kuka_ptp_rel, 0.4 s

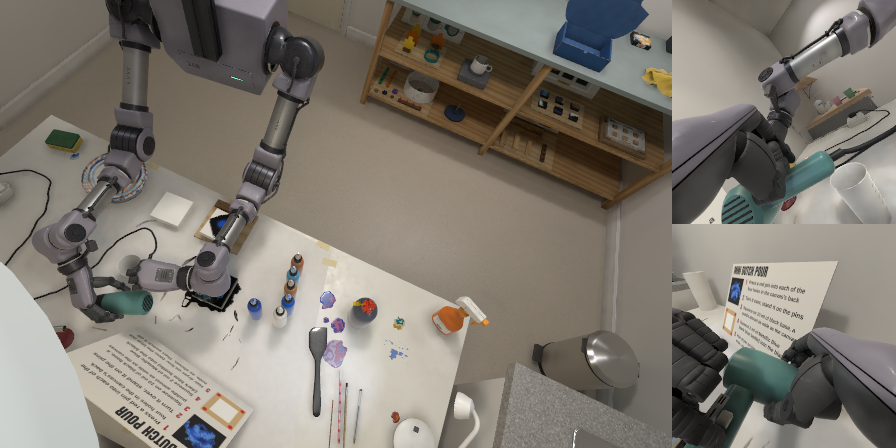R joints 40 -7 60 34 -67 -1, 674 -58 883, -13 60 -79, 98 21 0, 54, tips 16 12 124, 24 82 126, 5 79 126, -13 76 122, -34 73 110. L joints 31 -7 69 75 -75 -75, 598 -41 918, 15 -72 -68, -19 65 -73, 0, tips 21 -44 80, 20 -47 125, 5 -44 74, -11 -40 66, -27 -38 60. Torso joints 462. Base. Camera 806 431 1914, -47 0 -88, -26 95 14

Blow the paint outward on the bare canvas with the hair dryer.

R: GRIP(39.0)
L: PTP_REL {A1 -1.77, A2 0.77, A3 7.01, A4 -0.56, A5 -1.84, A6 5.08}
